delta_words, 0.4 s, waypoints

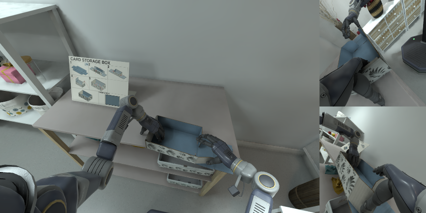R 205 592 292, -45 77 46, -34 -62 71, 96, tips 16 -14 123, 21 105 124, 4 107 125, -13 107 122, -28 104 102. L -46 645 400, -1 100 2, -94 -2 35, 96, tips 15 12 123, 21 -105 125, 4 -107 125, -13 -107 121, -28 -104 102. Base. Camera 1463, 0 72 70, 100 0 0

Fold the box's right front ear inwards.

R left 31 up 2 away 47 ccw 10t500502501i499501500m500500500r500500500l500500501 L left 1 down 13 near 1 tipleft 3t500500500i500498499m498502503r500500500l500501500
